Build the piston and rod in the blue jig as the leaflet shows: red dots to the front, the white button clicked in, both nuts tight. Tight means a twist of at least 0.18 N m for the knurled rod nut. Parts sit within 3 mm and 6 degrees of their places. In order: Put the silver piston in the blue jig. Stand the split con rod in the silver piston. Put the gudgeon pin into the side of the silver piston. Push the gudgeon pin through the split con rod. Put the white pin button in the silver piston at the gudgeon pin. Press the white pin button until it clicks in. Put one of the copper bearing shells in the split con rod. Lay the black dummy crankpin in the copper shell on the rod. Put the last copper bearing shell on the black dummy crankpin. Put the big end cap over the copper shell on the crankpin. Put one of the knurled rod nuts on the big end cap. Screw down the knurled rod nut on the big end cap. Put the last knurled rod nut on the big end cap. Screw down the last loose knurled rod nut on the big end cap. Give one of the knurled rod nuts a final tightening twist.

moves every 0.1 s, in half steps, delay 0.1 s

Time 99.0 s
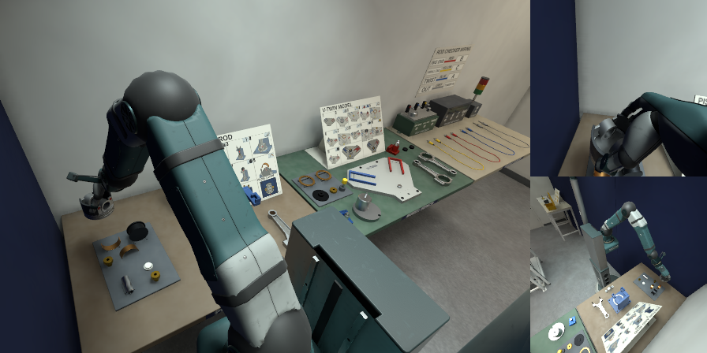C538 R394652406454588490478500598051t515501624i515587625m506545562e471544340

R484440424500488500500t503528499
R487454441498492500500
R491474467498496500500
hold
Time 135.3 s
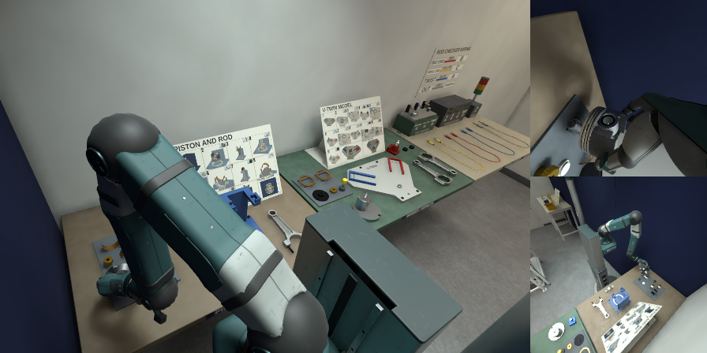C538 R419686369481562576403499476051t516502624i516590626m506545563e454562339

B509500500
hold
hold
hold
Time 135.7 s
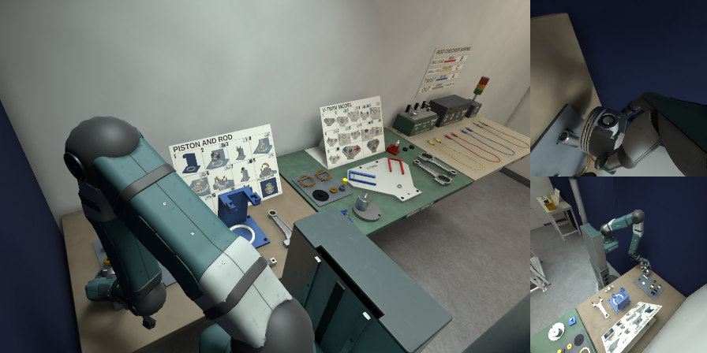C538 R417686367481562576403499476051t516502624i516590626m506545563e452562338

hold
R523496512500506504500
R548494526499514508500
R569496538499522510500
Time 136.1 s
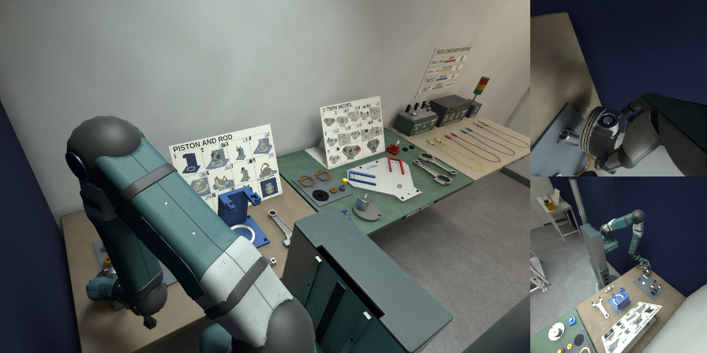C538 R420685368483562577402498480051t516502624i516590626m506545563e453562340

R579498546499526510500
R582504553499528508500
R584510555498528504500
R586516553498526500500
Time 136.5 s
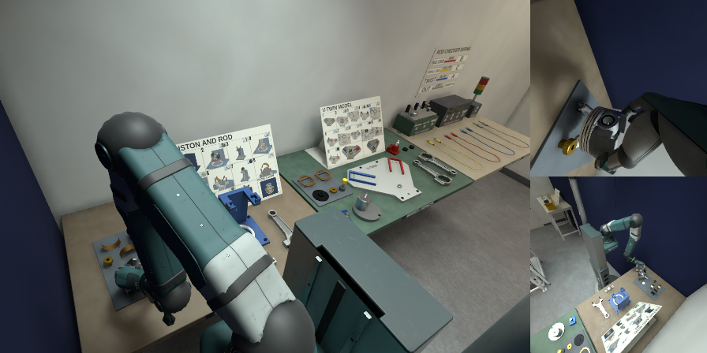C538 R436686378493562578400491498051t516502624i516590626m506545563e459566351

R589516547498526496500
R591514539498524494500
R594510530499522492500
R591506517501520492500
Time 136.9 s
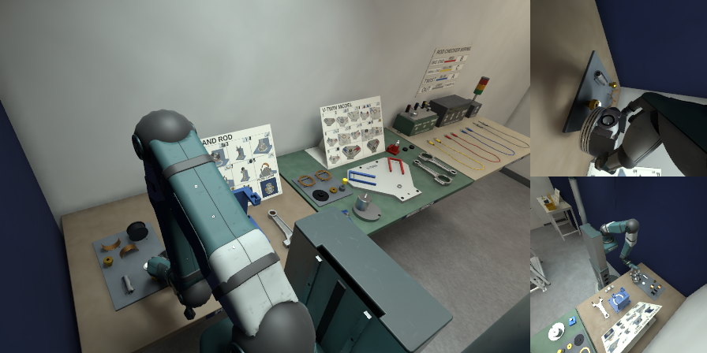C538 R455689387509563577401494516051t516502624i516590626m506545563e469569361

R581506511501516492500
R558514505500512494500
R536524501500506496500
R518528501500504498500
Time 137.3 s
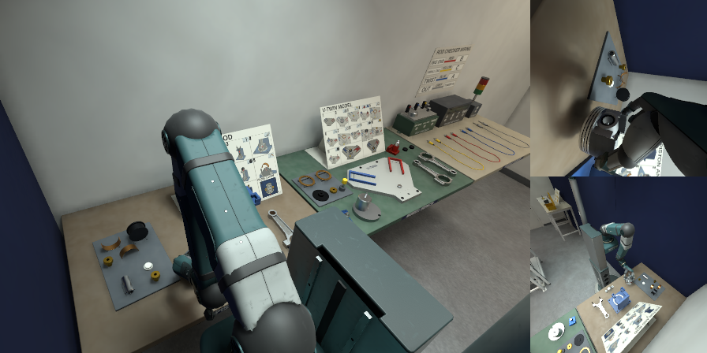C538 R470692389519562576403498526051t516502624i516590626m506545563e475573367

R508526501
R502514500
hold
hold
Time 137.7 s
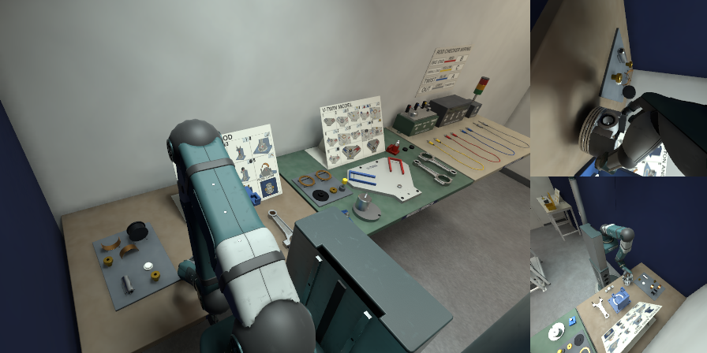C538 R471696389521562576404499527051t516502624i516590626m506545563e475577369

hold
hold
hold
R498498498
hold
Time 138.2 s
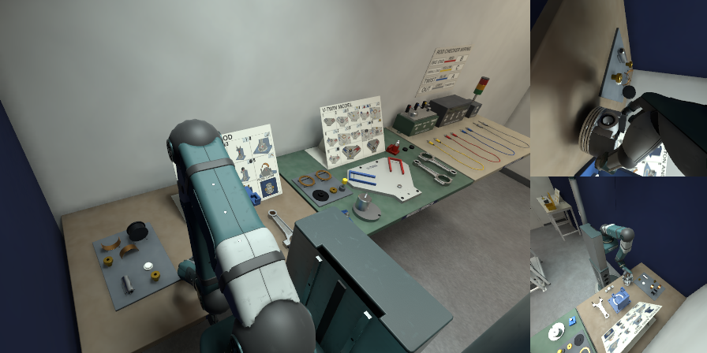C538 R471696389520562576404499527051t516502624i516590626m506545563e475577369

hold
hold
R502512500
R502524502500500498500
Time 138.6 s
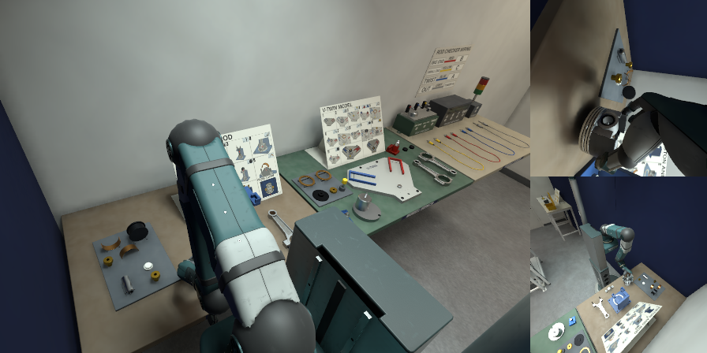C538 R471697389520562576404499527051t516502624i516590626m506545563e475578369

R500524504
R500516504
R500508500
hold
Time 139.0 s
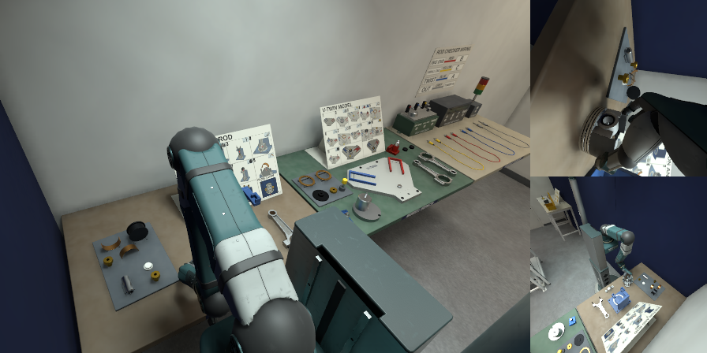C538 R471701389521562576404500527051t516502624i516590626m506545563e474582371

hold
R500498502488506503500
R500496504475512506500
R500494504471516510500
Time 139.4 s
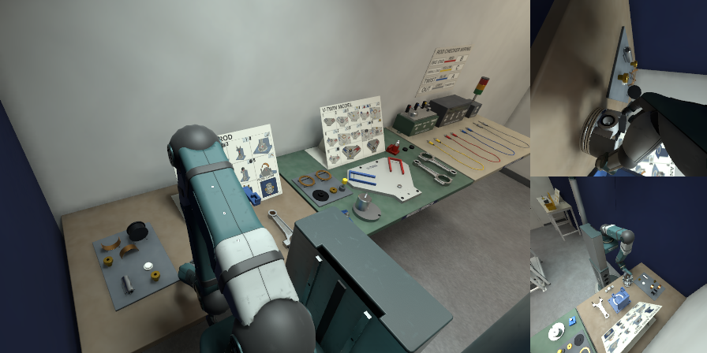C538 R471701390522569569405500531051t516502624i516590626m506545563e475578370

R500494504471520512500
R500496504471522512500t503529498i501473498
R500496504471522512500
R500494504473524514500
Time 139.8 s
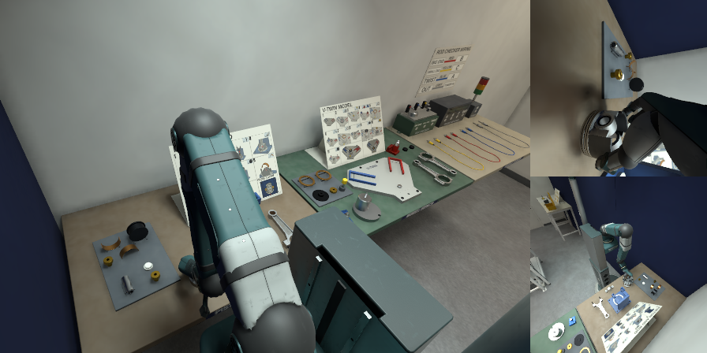C538 R471701390525583550411500545051t515502624i515590626m506545563e478568367

R500494504475526514500
R500496504477526514500
R500496504479526514500
R500496504481528517500
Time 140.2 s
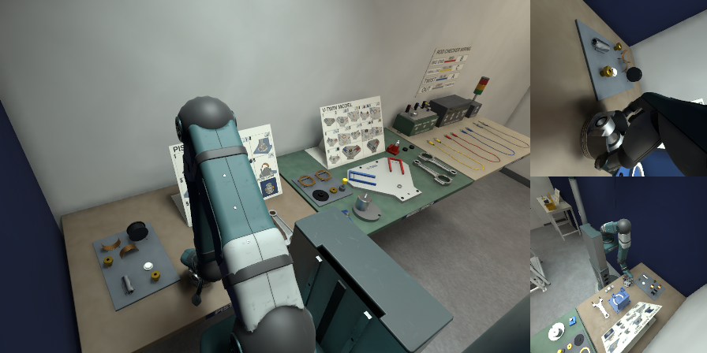C538 R471701390523593530421500561051t517502624i515590626m506545563e481563365

R500498504481530517500t501528498
R502498504483530517500
R502496504485530517500
R502498502487530517500
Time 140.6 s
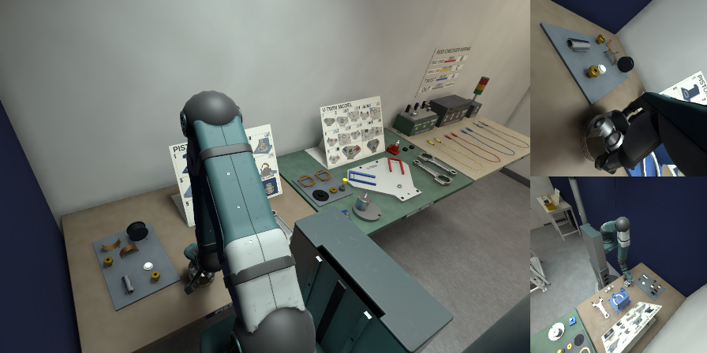C538 R471701390516598513436500577050t516503624i515590626m506545563e484560364

R502498502487530517500
R502498502488530519500
R504498502490530519500
R504498500490530519500
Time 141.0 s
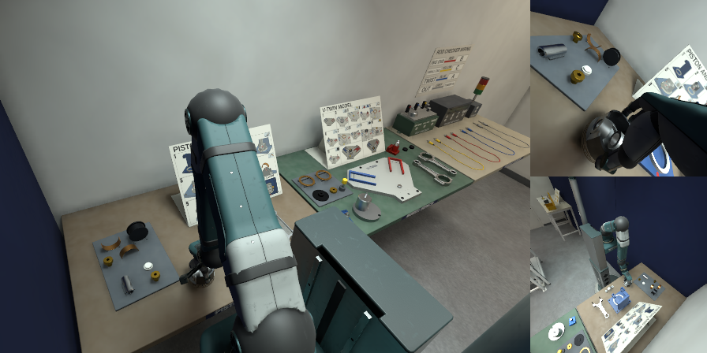C538 R471701390505600503455500589050t516503624i515590626m506545563e485560365

R504500500490530519500
R504500500492530519500
R504500500494530522500
R504498498496530522500
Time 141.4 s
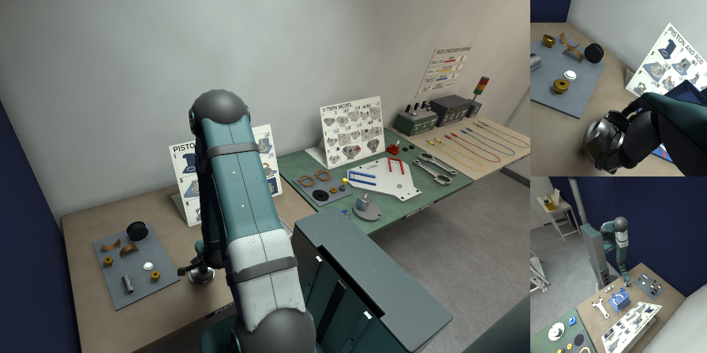C538 R471701390490599498476500597050t516503624i515590626m506545563e487560366

R504500498496530522500
R504500498496530522500
R504500498498530524500
R504500498500530524500
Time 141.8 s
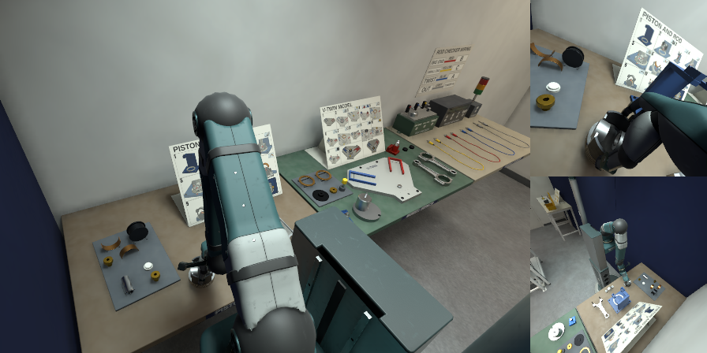C538 R472701390473596499498500600050t516503624i515590626m506545563e488563367

R504502498500528524500
R504502496502526524500
R504502496504526526500
R502502496506526529500
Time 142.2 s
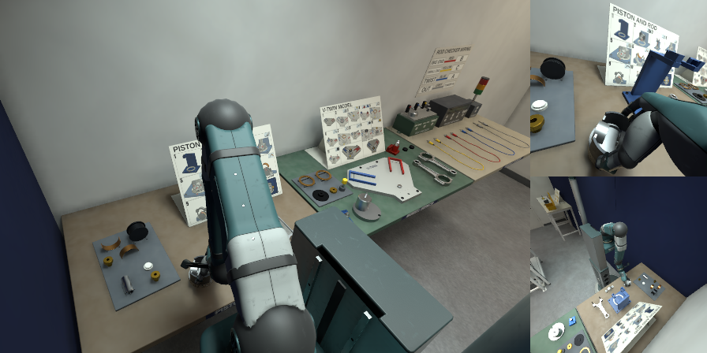C538 R472701390457590508518500598050t515503624i515590626m506545563e488568370

R502502496508524529500
R504502494508522529500
R504504494510522529500
R502504496510518529500
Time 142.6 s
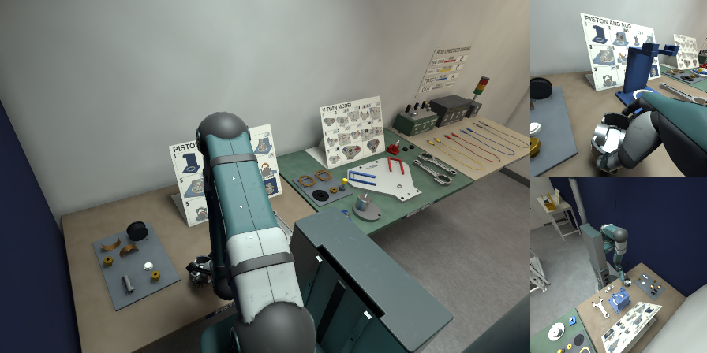C538 R472701390442578522535500594050t515503624i515590626m506545563e487577374

R502504496510514525500
R500502498507508515500
R500500498
hold
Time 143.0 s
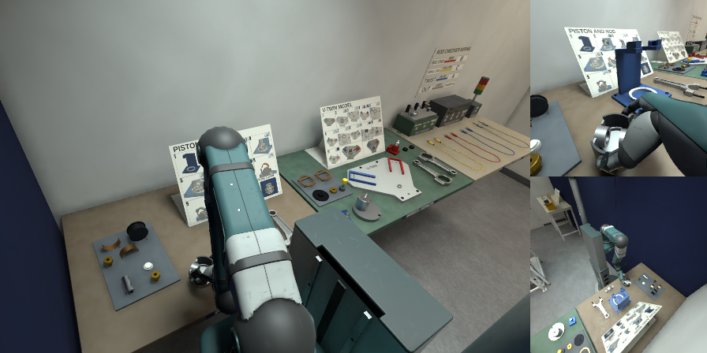C538 R472701390435570529541500591050t515503624i515590626m506545563e486584376

R500498500500500502500
R500500500
hold
Rt501521500i502480500
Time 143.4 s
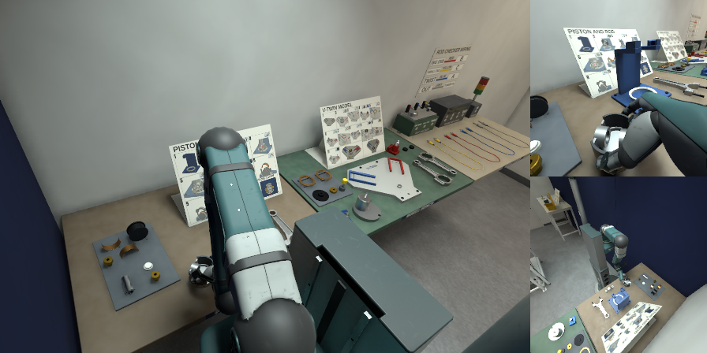C538 R472701390435570530542500591050t515503624i515590626m506545563e486584377

R500500500500500500500t500507500i500493500
Rt500499500i500501500
Rt500497500i500503500
Rt500495500i500505500
Rt500489499i500507500m500499505
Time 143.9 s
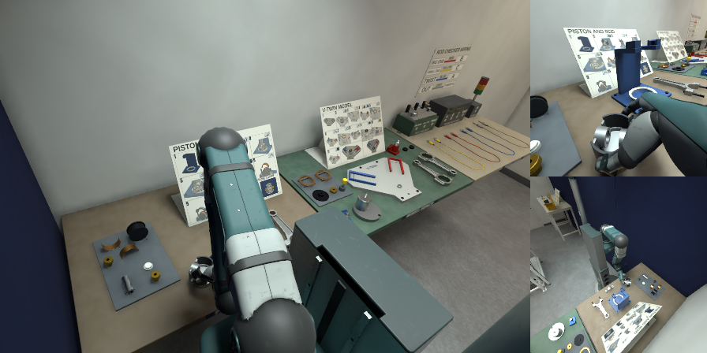C538 R472701390435570530542500591055t515500624i515593625m506545563e486584377

Rt500492500i500508500m500498507
Rm500499507
Rm500498505
Rm500499505
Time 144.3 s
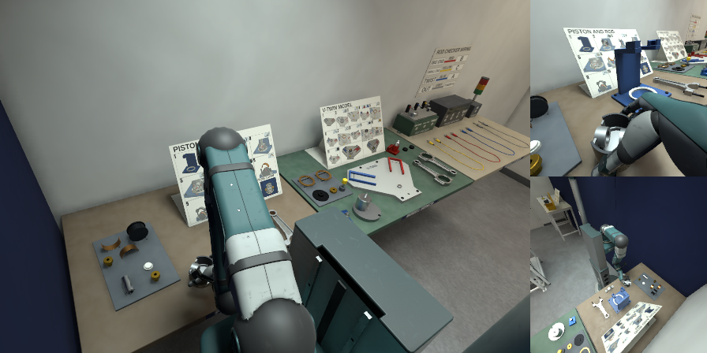C538 R472701390435570530542500591067t515491624i515601625m506543570e486584377

Rm500500505
Rm499501504
Rm499502503
hold
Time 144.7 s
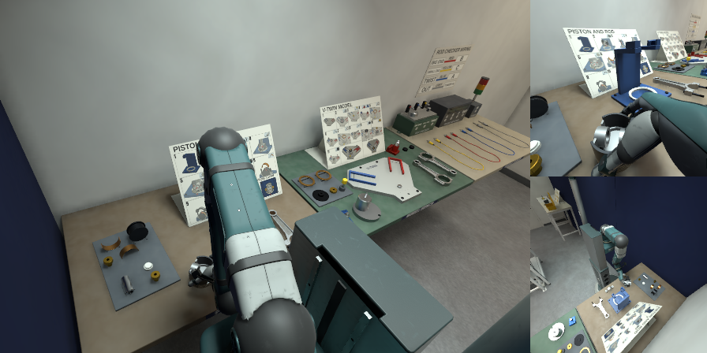C538 R472701390435570530542500591066t515491624i515600625m506543576e486584377

Rm500501501
R500496500t500497499i500505498
R500474500m500500499
R498454502500498498500m500500498
